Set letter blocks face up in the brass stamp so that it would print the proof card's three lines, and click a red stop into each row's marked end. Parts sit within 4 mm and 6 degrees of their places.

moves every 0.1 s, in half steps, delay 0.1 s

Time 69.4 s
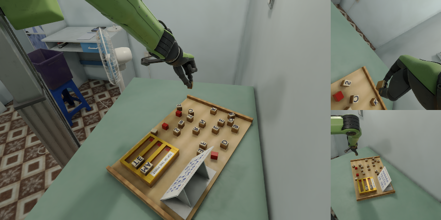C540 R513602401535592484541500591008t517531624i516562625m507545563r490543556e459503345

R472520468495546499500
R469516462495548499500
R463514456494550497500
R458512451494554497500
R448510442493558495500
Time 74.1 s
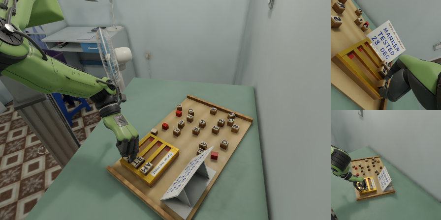C540 R459625338486591462579487440011t516530623i515567625m507545563r490543556e421529329

Rt501493501
R500498500
R500492500499500498500t502492501
R503482505496496500500t501491501i500502500m500499504r500499503
R511470519491486505500t499498500m500499507r500499505
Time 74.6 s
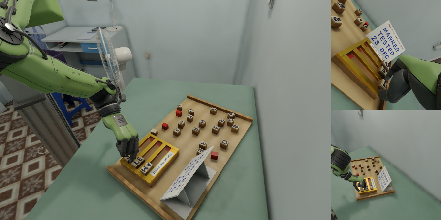C540 R459624338487591461579486440018t517524624i515568625m507545563r490543556e422527329

R521462536490474510500t498501500m500498507r500499506
R534462552490462515500m499500506r500499506
R548470563493452520500m499500502r500499505
R564482567498444520500m500500502r500499504
R573494566500440521500m500500502
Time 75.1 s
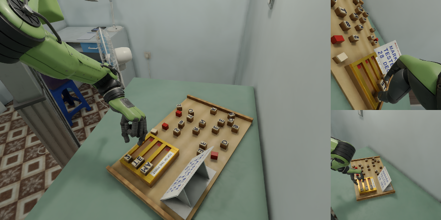C540 R468615351491586450595493470018t515523624i515570625m506543572r490541564e435521332

R574502561501440518500
R570506554502444515500m500501502
R564510546503448512500
R555510540503452510500
R552510537504456507500
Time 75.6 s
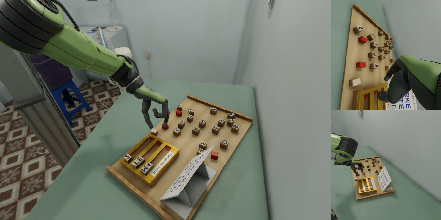C540 R486616365505586449597508523018t515523624i515570625m506543574r490540566e440521334

R549510537505456504500
R544512532504456502500
R540512530503456501500
R535512528504456500500
R528510525505458497500
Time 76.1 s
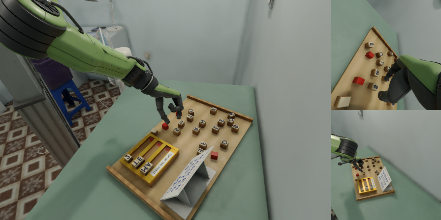C540 R499619374522588457579510561019t515523624i515570625m507544574r490540566e439524334

R523510519505462497500
R518510515504468495500
R510508510502476496500
R504506507503484498500
R502504503502492499500
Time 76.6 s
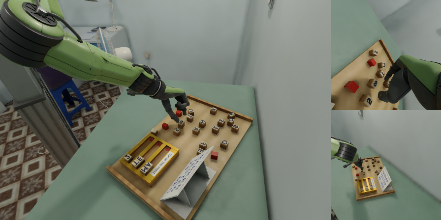C540 R504622379536588469558505582019t515523624i515570625m507544574r490540566e436528334

hold
R500500500
hold
R500504500502498499500
R500516500504492495500
